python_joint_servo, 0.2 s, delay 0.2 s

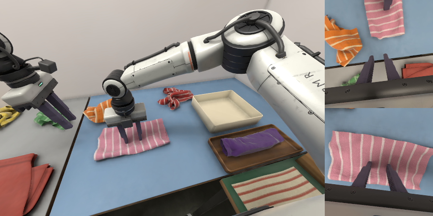R joints 109 3 -117 83 114 -68 71, 453 23 15, 0 0 -100, 0 -100 0, 46. L joints 119 43 -117 87 -63 80 -53, 511 230 118, 0 -14 -99, -100 2 -1, 30. Torso joints 222. Base. Head -15 42. Camera 151 -22 437, 72 -19 -67, -26 -97 0
right.servo_j([1.903, 0.047, -2.044, 1.454, 1.989, -1.182, 1.243])
right.gripper.move(0.046)
left.servo_j([2.073, 0.743, -2.040, 1.521, -1.096, 1.395, -0.932])
left.gripper.move(0.030)
torso.move(0.222)
base.move(0.000, 0.000, 0.000)
head.move(-0.263, 0.732)

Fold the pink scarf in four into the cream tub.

right.servo_j([1.894, 0.046, -2.049, 1.454, 1.980, -1.175, 1.246])
left.servo_j([2.072, 0.742, -2.040, 1.519, -1.095, 1.395, -0.933])
head.move(-0.264, 0.732)
